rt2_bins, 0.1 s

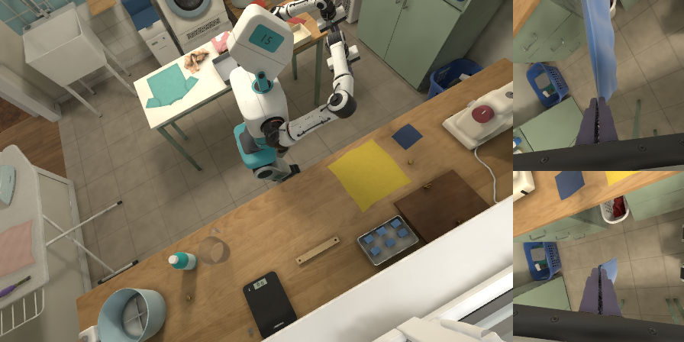R 492 -43 219, 37 -8 -93, -91 20 -37, 3. L 548 208 223, 37 -8 -93, -91 20 -37, 3. Base. Camera -42 -812 1230, -4 42 -90, 94 -29 -18

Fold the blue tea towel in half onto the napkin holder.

0 128 128 128 128 128 128 245 128 128 128 128 128 128 244 150 128 128
